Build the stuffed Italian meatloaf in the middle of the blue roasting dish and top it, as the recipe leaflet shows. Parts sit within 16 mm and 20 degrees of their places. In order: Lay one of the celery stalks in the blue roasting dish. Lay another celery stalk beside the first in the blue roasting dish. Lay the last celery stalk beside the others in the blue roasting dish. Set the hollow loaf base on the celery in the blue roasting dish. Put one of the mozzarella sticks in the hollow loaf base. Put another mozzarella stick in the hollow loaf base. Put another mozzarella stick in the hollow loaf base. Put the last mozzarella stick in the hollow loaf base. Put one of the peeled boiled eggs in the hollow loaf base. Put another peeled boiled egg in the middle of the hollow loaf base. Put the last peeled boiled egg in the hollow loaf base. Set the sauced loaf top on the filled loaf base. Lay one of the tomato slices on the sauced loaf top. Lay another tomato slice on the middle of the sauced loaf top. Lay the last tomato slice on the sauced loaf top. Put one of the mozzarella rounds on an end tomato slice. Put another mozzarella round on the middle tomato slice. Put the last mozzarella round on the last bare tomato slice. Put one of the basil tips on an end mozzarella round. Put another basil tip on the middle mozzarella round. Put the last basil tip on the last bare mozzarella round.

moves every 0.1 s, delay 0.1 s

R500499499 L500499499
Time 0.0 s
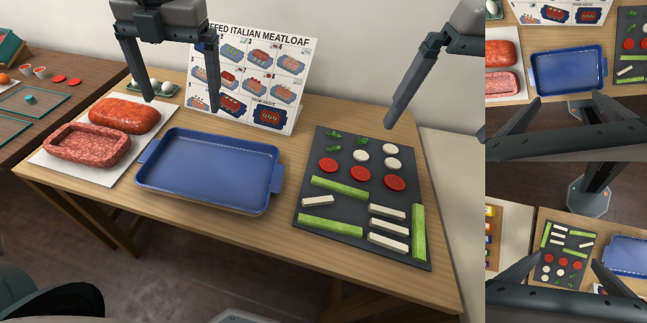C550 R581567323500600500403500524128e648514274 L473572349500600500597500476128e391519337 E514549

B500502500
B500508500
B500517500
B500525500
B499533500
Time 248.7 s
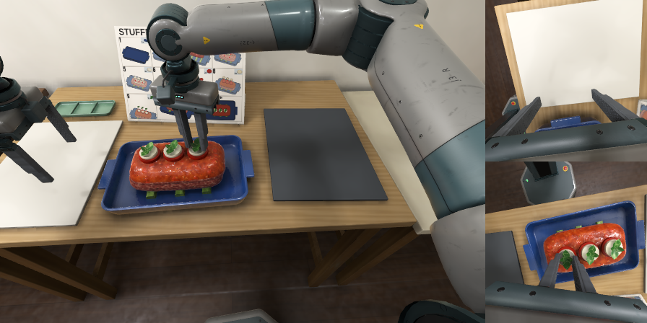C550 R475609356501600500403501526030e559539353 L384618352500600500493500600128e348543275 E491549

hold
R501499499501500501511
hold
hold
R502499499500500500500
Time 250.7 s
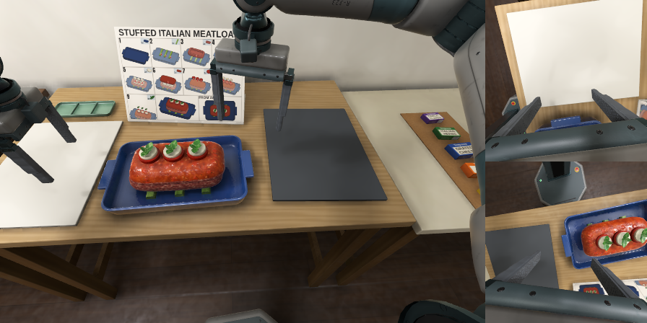C550 R508592359500600500403499525128e592531347 L384618352500600500493500600128e348543275 E491549

hold
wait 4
R502499499
hold
hold
hold
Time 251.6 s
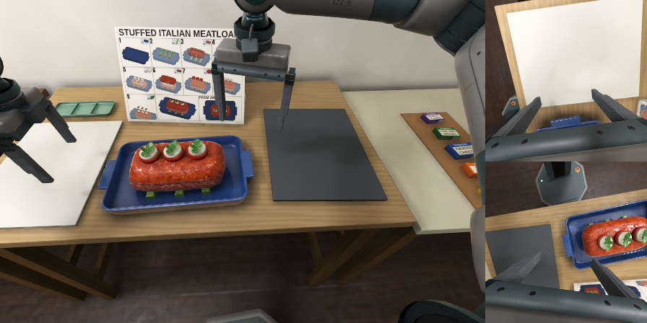C550 R509592359500600500403500525128e593531347 L384618352500600500493500600128e348543275 E491549

hold
hold
hold
hold
hold
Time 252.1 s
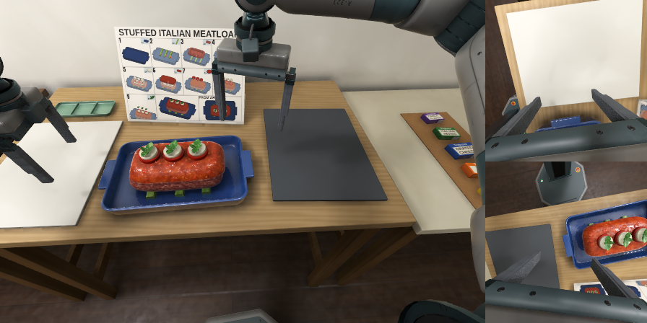C550 R509592359500600500403500525128e593531347 L384618352500600500493500600128e348543275 E491549

hold
hold
hold
hold
hold
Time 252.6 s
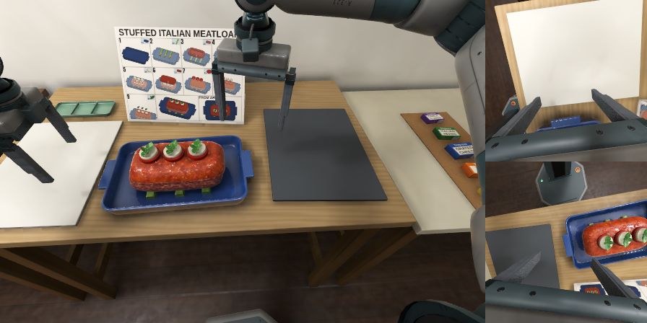C550 R509592359500600500403500525128e593531347 L384618352500600500493500600128e348543275 E491549

done
